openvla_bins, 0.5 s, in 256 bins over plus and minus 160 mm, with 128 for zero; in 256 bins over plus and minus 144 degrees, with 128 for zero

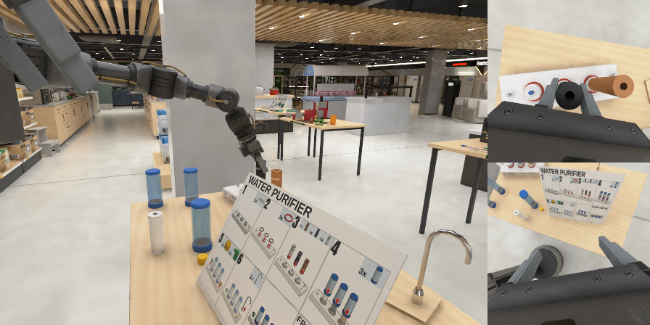R -189 -84 299, 32 73 60, 78 16 -61, 110. L 73 20 1146, 45 83 34, 25 25 -94, 39. Base. Camera 480, 0 -97 -26

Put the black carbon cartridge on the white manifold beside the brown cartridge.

128 128 128 128 128 128 255 128 138 130 128 128 128 52 128 128 128
